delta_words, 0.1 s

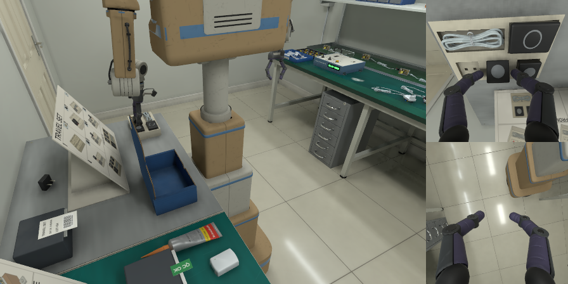R 352 522 1420, 3 94 -35, -98 -4 -18, 46, tips 0 -31 146, 0 31 146. L -360 572 1040, -16 98 -8, 42 -1 -91, 50, tips 0 34 146, 0 -33 146. Base. Camera 1480, -1 56 83, 100 1 0

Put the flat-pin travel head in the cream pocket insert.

R right 0 close 1t500500500i500500500 L right 0 tipaway 0 close 5t500495500i500504500 B500500500
